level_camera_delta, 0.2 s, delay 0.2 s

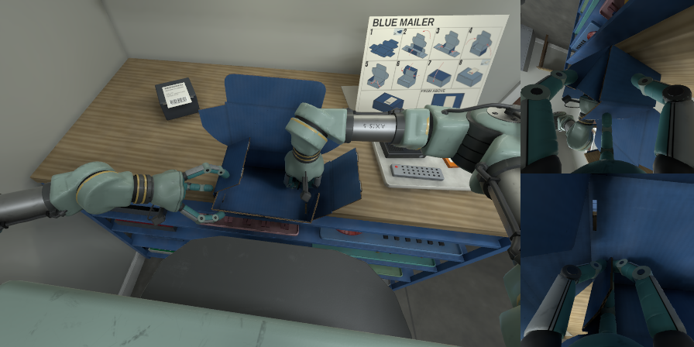R 111 552 354, 6 99 10, -83 0 56, 2, tips 0 -9 147, 6 6 146, -7 6 147. L -106 496 294, 80 53 28, -59 59 55, 87, tips 0 48 147, 49 -27 147, -43 -26 146. Base. Head 7 55. Camera 1430, 0 82 57, 100 0 0

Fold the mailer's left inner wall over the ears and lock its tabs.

R501512501501499500498t500504498i499497499m502497499 L508495518488499515473t500485497i481510497m518511497 B500500500 E501499
